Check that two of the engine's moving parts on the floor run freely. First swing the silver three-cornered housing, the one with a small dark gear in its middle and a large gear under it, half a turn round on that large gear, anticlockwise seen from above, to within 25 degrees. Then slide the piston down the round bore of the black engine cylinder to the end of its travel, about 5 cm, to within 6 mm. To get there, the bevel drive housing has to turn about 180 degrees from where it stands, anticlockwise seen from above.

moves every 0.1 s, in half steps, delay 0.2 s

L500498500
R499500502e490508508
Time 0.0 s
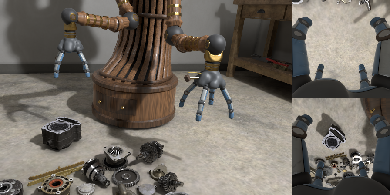C519 R401584580500600500590500456195t500390679i609500679m500609679r391500679e473517655 L569598507500600500410500544196t500610679i610500679m500390679r390500679e537531606

Re476518520
R499498502e466524529 L499496502
Re461524530
Re460522527
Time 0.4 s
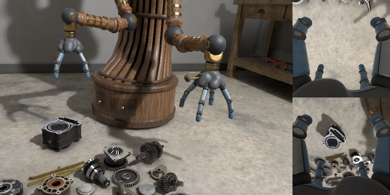C519 R401584580500600500590500456195t500390679i609500679m500609679r391500679e468520659 L569598507500600500410500544196t500610679i610500679m500390679r390500679e537531605

Re460522527
Re459520524
Re459518524
Re459516522
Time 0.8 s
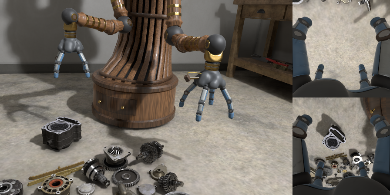C519 R401584580499600500590501456195t500390679i609500679m500609679r391500679e460525665 L569598507500600500410500544196t500610679i610500679m500390679r390500679e537531606

Re459516522
Re460516520
Re461514518
Re462512516
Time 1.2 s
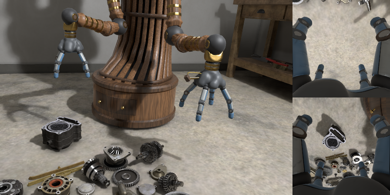C519 R401584580499600500590501456195t500390679i609500679m500609679r391500679e451528670 L569598507500600500410500544196t500610679i610500679m500390679r390500679e537531606

Re463510515
Re464508513
Re465506511
Re468506511
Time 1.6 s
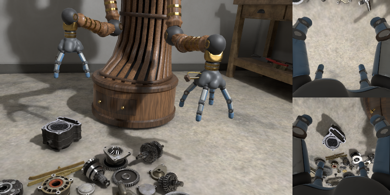C519 R401584580500600500590500456195t500390679i609500679m500609679r391500679e444531673 L569598507500600500410500544196t500610679i610500679m500390679r390500679e537531606

Re470506510
Re471506508
Re474504508
Re477504507
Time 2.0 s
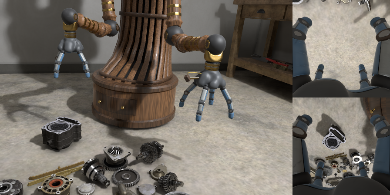C519 R401584580500600500590500456195t500390679i609500679m500609679r391500679e438532675 L569598507500600500410500544196t500610679i610500679m500390679r390500679e537531605

R498500499500498500500 L496498500
R494502494499496502500e475504499 L487500499497500501500
R491504488501494503500 L471504498494498501500
R486508480501488506500 L454508498493496503500
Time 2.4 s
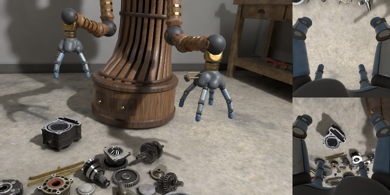C519 R401584579499600500590501457195t500390679i609500679m500609679r391500679e434532676 L568599506500600500410500544196t500610679i610500679m500390679r390500679e537531606

R482514472502484508500 L438512495492496505500
R478520463500480512500 L421516491489496507500
R471526456499476513500 L406520489486496508500
R466532451500472516500 L391526490483496508500
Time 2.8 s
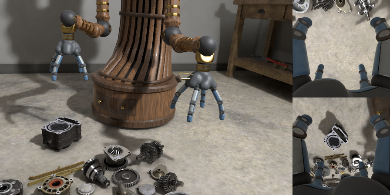C519 R397588573493600501594507468195t500390679i609500679m500609679r391500679e424533673 L555601505496600493409499541196t500610679i610500679m500390679r390500679e534532611

R466536449500470516500 L385530488483494508500
R467538447497470517500 L385532488483494508500
R467540447495470516500 L388532488481494507500
R468540450493472515500 L389534490481494507500
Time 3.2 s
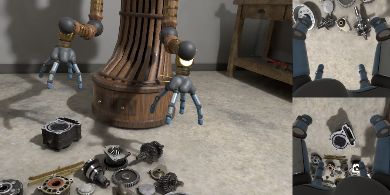C519 R389595562481598499597519489195t500390679i609500679m500609679r391500679e412532666 L531608501492598482407499537196t500610679i610500679m500390679r390500679e530533618

R468542452493472515500 L392534488483496508500
R472542454492472514500 L397536488483496508500
R471542456492474514500 L400536491483496508500
R471544459493476512500 L405536491484496507500
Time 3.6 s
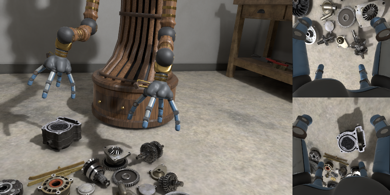C519 R382605550471595490595530509195t500390679i609500679m500609679r391500679e405530661 L507616498488595470406499533196t500610679i610500679m500390679r390500679e528533621

R473544460491476511500e471490482 L410536490484494507500
R476544462491478511500e474490484 L415538490485496505500
R478542468492480509500 L424536493488498504500
R483540473493484507500 L439532493488498504500
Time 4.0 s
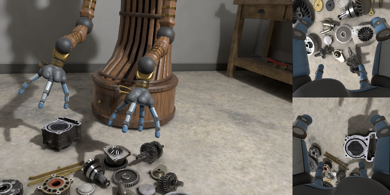C519 R375615541465592481589539523195t500390679i609500679m500609679r391500679e399528656 L487624495486590460405498530196t500610679i610500679m500390679r390500679e526533620

R486534480494488506500 L452526494491498504500
R491526485495490504500 L466522498493498503500
R494518491 L479516496
R496512495497496501500 L488510497497500501500
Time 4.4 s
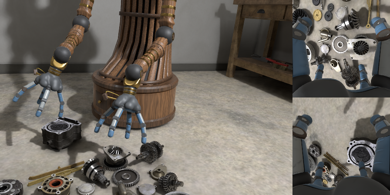C519 R372622536463589474584544531195t500390679i609500679m500609679r391500679e396527653 L476631494485587454404498528196t500610679i610500679m500390679r390500679e525532616

R499506497 L494504499
R500502500
hold
hold
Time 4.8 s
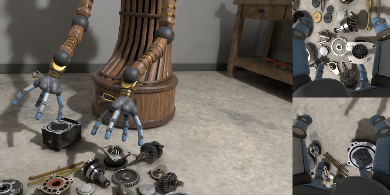C519 R372624535463589473584545532195t500390679i609500679m500609679r391500679e396526652 L474632493484587453404498528196t500610679i610500679m500390679r390500679e525532615

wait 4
R501498503
hold
hold
R500498500
L500498500
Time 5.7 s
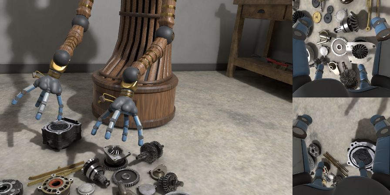C519 R372624535463589473584544532195t500390679i609500679m500609679r391500679e396526652 L474632493484587453404498528196t500610679i610500679m500390679r390500679e525532615

L502498489
L503500472
L507506450
L509512435
L509518440
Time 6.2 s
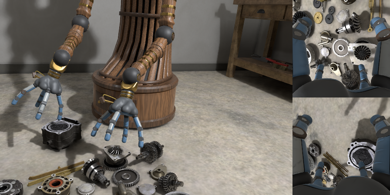C519 R372624535463589473584544532195t500390679i609500679m500609679r391500679e396526652 L475633487484587453404498528196t500610679i610500679m500390679r390500679e525531608

L504526458
L504526479
L501522494
L499518502
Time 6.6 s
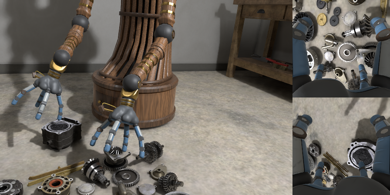C519 R372624535463589473584544532195t500390679i609500679m500609679r391500679e396526652 L476639477485587453404498528196t500610679i610500679m500390679r390500679e523528595

L501512503
L503506507
L508506514
L512504526
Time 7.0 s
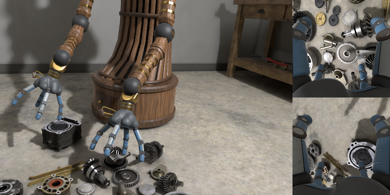C519 R372624535463589473584544532195t500390679i609500679m500609679r391500679e396526652 L476641478485587454404498528196t500610679i610500679m500390679r392500679e523527593

L514504539r497500499
L506504551r496499499
L497504559
L484504561r495500498
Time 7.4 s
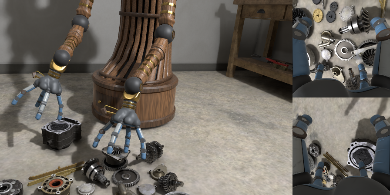C519 R372624535463589473584544532195t500390679i609500679m500609679r391500679e396526652 L478641485485588454404498528196t500610679i610500679m500390679r393500680e524530602

L473504556
L458504545
L449504534r494500498
L443504521
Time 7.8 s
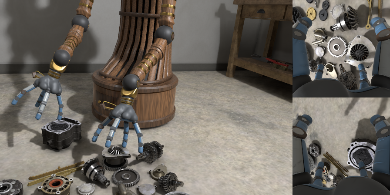C519 R372624535463589473584544532195t500390679i609500679m500609679r391500679e396526652 L472641496485588454404498528196t500610679i610500679m500390679r391499679e524532611

L439504507496500502500
L441504490
L445504475r497502499
L458504469r500502500e483486443
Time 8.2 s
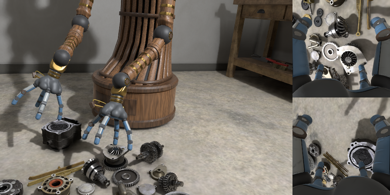C519 R372624535463589473584544532195t500390679i609500679m500609679r391500679e396526652 L459641497485588454404498528196t500610679i610500679m500390679r387499678e521531606

L470502468
L486502473r503501501
L491502480r504499502
Lr505498502
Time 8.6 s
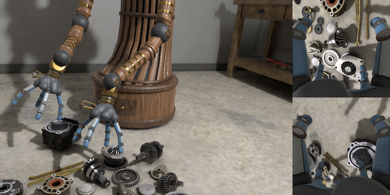C519 R372624535463589473584544532195t500390679i609500679m500609679r391500679e396526652 L452641491485588455404498528196t500610679i610500679m500390679r386502677e517528595

L500502496r505498502
Lr505497502
hold
Lr502497501
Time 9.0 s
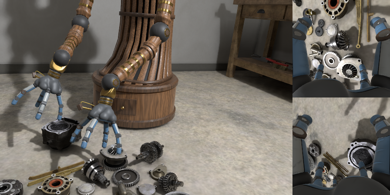C519 R372624535463589473584544532195t500390679i609500679m500609679r391500679e396526652 L451641489484588454404497528196t500610679i610500679m500390679r390502679e517527593

Lr500496500
hold
Lr498496499
Lr497497499
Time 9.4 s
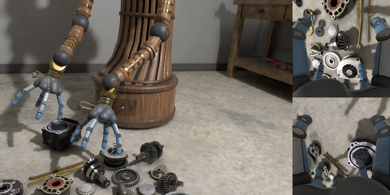C519 R372624535463589473584544532195t500390679i609500679m500609679r391500679e396526652 L451641489484587454404497528196t500610679i610500679m500390679r394501680e517527593

Lr496497499
R499504502 L503494502
R501514503 L503482502r496498499
R501524503 L502460501r499501499
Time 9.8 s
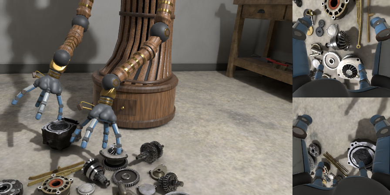C519 R372625535463589473584544532195t500390679i609500679m500609679r391500679e396526652 L452641489484587454404497528196t500610679i610500679m500390679r390498679e517527594

R501530503 L502440501r500502500
R500536504 L511430497r501502500
R501540503 L522424490
R502540501 L526424488
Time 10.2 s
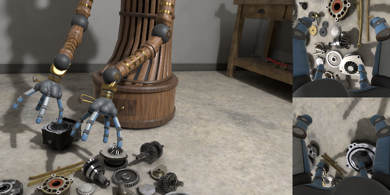C519 R371632535463589473584545532195t500390679i609500679m500609679r391500679e395525649 L453630489484587453404498528196t500610679i610500679m500390679r390499679e520530601

R500538500 L525430490
R501544503 L519446493
R501546503 L513464494
R501542503 L508482495
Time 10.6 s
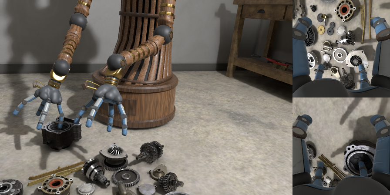C519 R372639535465590474585542532195t500390679i609500679m501608679r391500679e394523644 L458615487484587453404497528196t500610679i610500679m500390679r390500679e523531607

R500538504m498503499
R500532504
R500526504 L499498502
R501522503m498504499
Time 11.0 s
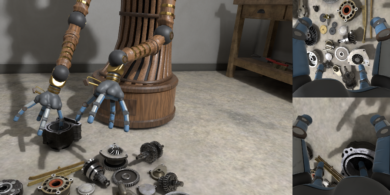C519 R372646535466590474585541533195t500390679i609500679m501608679r391500679e395521638 L459613487484587453404498528196t500610679i610500679m500390679r390500679e523531607

R501518503
R501518506m497505499
R500516507
hold
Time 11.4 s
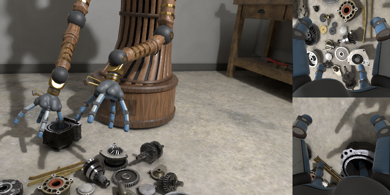C519 R372648535468591474585540534195t500390679i609500679m502607679r391500679e395520635 L459613487484587453404498528196t500610679i610500679m500390679r390500679e523531607

Rm496507498
hold
R502504508m495508497
R502490508
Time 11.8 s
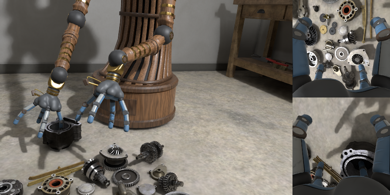C519 R372648535469591474586539534195t500390679i609500679m502607680r391500679e394520635 L459613487484587453404498528196t500610679i610500679m500390679r390500679e523531607

R506464506m496509497
R505434503m500503499
R505416503m503497501
R503408502m503494502
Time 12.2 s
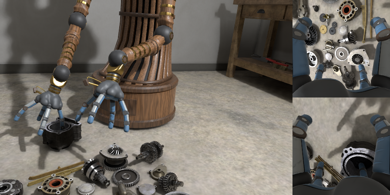C519 R372640536465590473584543532195t500390679i609500679m497616677r391500679e395524644 L459613487484587453404498528196t500610679i610500679m500390679r390500679e523531607

R503410502
R504418505
R503436502e505506522
R502456501e498502511
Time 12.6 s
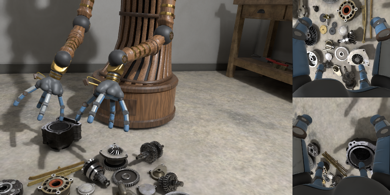C519 R373622536464589472584544532195t500390679i609500679m499610679r391500679e399528655 L459613487484587453404498528196t500610679i610500679m500390679r390500679e523531607

R502478501
R502492501
hold
hold
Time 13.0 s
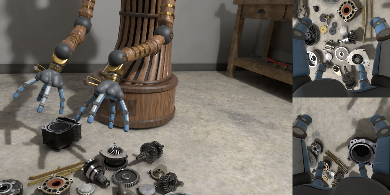C519 R374616536463589473584544532195t500390679i609500679m499610679r391500679e399528657 L459613487484587453404498528196t500610679i610500679m500390679r390500679e523531607

R499498502
hold
hold
hold
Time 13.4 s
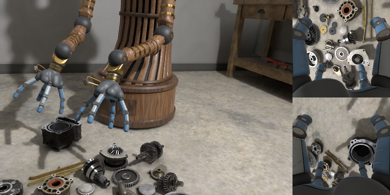C519 R373616536463589473584544532195t500390679i609500679m499610679r391500679e399528657 L459613487484587453404498528196t500610679i610500679m500390679r390500679e523531607

hold
hold
hold
hold
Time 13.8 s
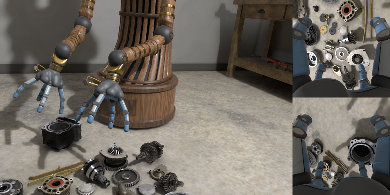C519 R373616536463589473584544532195t500390679i609500679m499610679r391500679e399528657 L459613487484587453404498528196t500610679i610500679m500390679r390500679e523531607

done
